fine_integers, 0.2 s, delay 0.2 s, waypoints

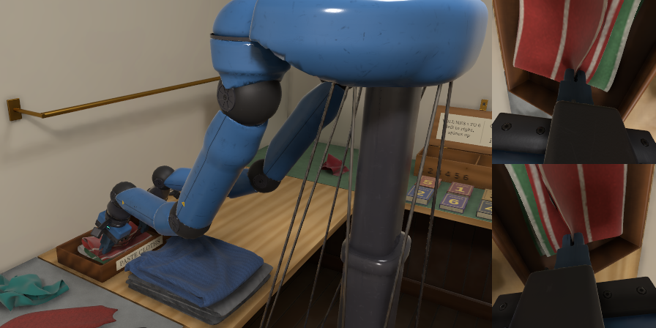R 666 -83 54, 46 0 -89, 89 0 46, 3. L 665 79 54, 45 0 -89, -89 0 -45, 3. Base. Camera -349 909 769, 50 -80 -33, -84 -54 2
66569,-8326,5440,19577,19578,4726,257,66527,7904,5382,-19593,19606,-4663,264,0,0,0

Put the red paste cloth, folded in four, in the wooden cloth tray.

66495,-8307,5400,19624,19603,4711,1457,66504,7903,5346,-19690,19711,-4475,1464,28,48,11
